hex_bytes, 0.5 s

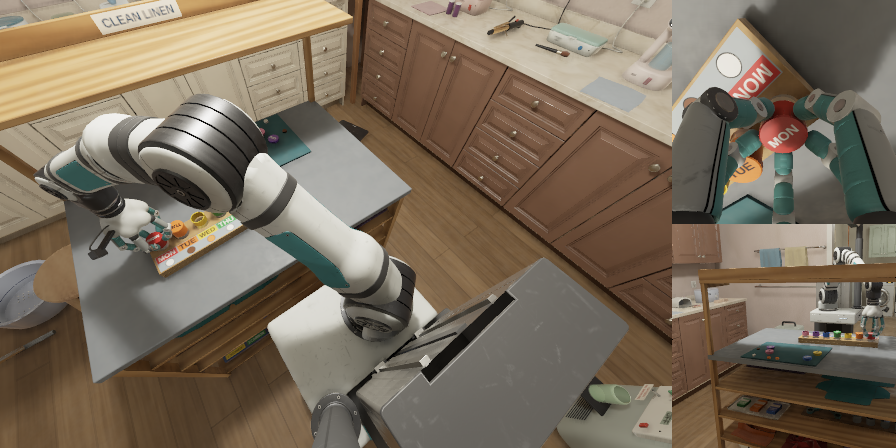R -498 604 325, -2 100 2, -50 -3 86, 39, tips 0 -27 147, 26 -8 147, 16 22 146, -17 23 147, -27 -9 146. Base. Camera 676, 0 85 52, 100 0 0

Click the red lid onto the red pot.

801800785800800800A2880078180187B7D27FF85A86D80B7B88767FB7887D7805800800800
